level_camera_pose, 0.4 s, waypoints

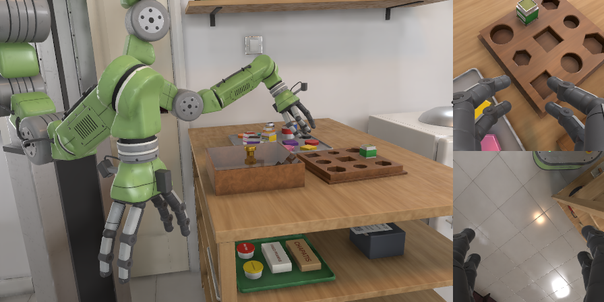R -138 299 520, 0 100 0, 49 0 87, 126, tips 18 -74 147, 18 74 147, -18 74 147, -18 -74 147. L 257 272 1204, 52 82 -25, -45 1 -89, 44, tips 18 30 146, 18 -30 146, -18 -30 147, -18 30 147. Base. Camera 1226, -1 27 96, 100 4 0
R466575380500600500549500587126t500500500i500500500m500500500r500500500 L564568551552582475455501411044t500500500i500500500m500500500r500500500 B500500500

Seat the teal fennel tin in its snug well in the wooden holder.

L533571564535582455421500439044
